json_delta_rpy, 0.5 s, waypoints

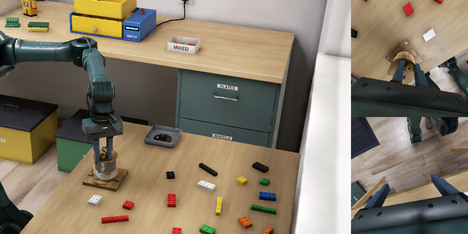R 341 -239 165, 0 0 -100, 0 100 0, 110. L 540 133 105, 0 0 -100, -67 -74 0, 25. Base. Camera 1274 -1007 946, -36 81 -46, 90 43 5

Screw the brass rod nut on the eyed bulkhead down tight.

{"right": {"position": {"x": -0.2, "y": 0.0, "z": 0.0}}, "left": {"position": {"x": -1.8, "y": -1.5, "z": -0.6}, "rotation": {"roll": 0.4, "pitch": -0.1, "yaw": -18.2}, "grip": 0.00}, "base": {"forward": -0.1, "left": 0.1, "turn_left": 0.0}}
